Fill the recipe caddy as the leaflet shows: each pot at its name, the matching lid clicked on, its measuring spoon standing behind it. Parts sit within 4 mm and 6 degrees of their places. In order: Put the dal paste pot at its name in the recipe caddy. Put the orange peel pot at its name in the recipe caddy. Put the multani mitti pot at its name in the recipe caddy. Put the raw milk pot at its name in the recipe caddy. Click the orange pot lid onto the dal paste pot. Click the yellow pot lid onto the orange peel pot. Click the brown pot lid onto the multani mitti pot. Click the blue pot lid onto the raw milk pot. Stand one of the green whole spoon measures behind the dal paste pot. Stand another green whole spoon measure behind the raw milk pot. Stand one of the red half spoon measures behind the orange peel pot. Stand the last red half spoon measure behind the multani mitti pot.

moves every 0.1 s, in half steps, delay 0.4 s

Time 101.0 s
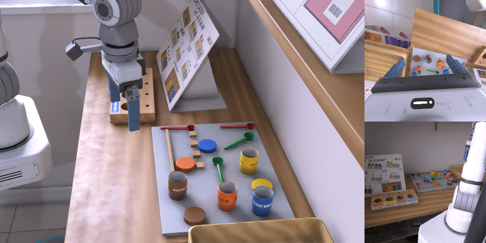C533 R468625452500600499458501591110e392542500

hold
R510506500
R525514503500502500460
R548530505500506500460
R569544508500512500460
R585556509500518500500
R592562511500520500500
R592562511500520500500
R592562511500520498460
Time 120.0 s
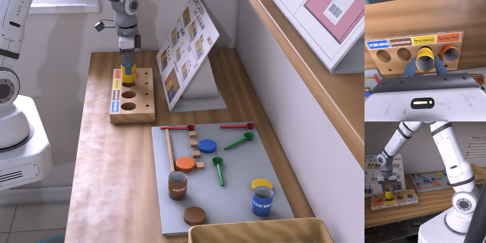C533 R453677601499600500492500600046e409555550

R502524498
R502522498
R500524500
R500526500
R500524500
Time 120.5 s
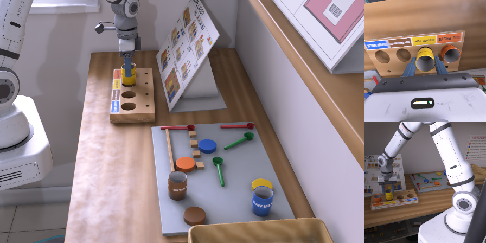C533 R453679601500600500492500600046e409555550

R500516500
R500506500
hold
hold
R500502500500500500513
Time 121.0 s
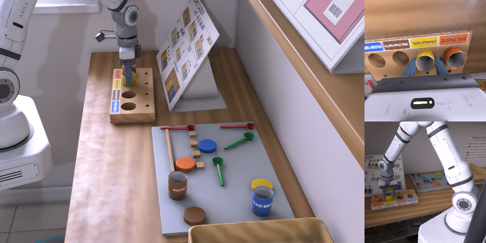C533 R453686601500600500492500600046e412558553

hold
hold
hold
R500488498
R500468498
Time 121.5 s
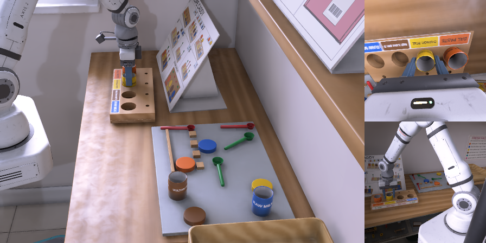C533 R453687601500600500492500600057e413558554

R505446485500500500510
R513428461
R522428433
R526444412
R532466400500502500500
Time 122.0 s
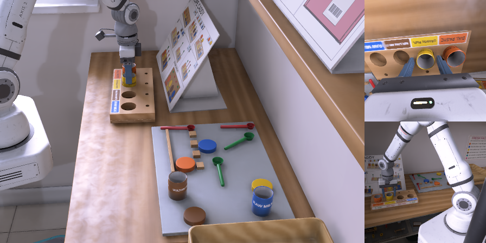C533 R453682600500600501492499600059e411557552

R535480394
R535490392498502500500
R535496392498502500500
R535500392498502500500
R534502390
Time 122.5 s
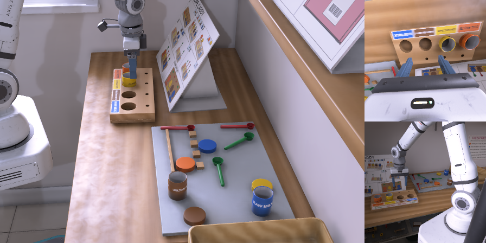C533 R460668579500600501493499600069e405549536

R534502390498502500500
R536500389
R536500389500502498500
R537502391500502498500
R537502391498502500500
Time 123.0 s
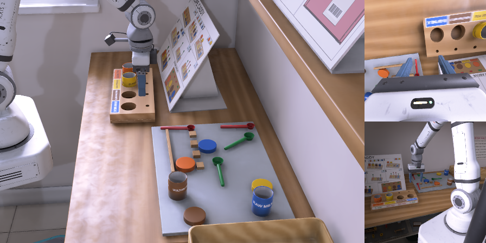C533 R470667550500600501494499600069e405546524

R537502391498502500500
R536502389
R536502389498502498500
R536502389
R536502389498502500500
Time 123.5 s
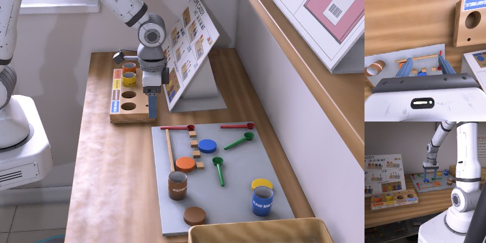C533 R479667521500600501496499600069e409547515

R536502389
R538502389498502500500
R537510395
R533526404
R524538430
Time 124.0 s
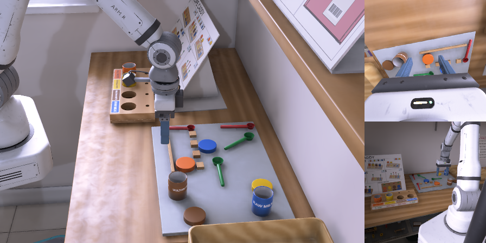C533 R489667491500600501498499600069e416550504

R512542465
R504532491
R500516500
R500504500
hold
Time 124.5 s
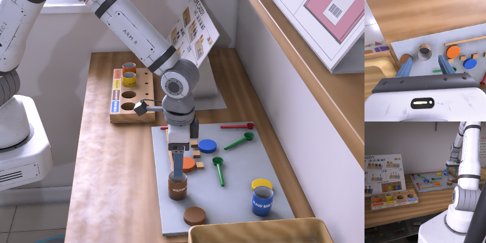C533 R496673468500600501498499600069e426557492

R500500500
R498506500
R496518503
R497530505
R498540502
R500540500
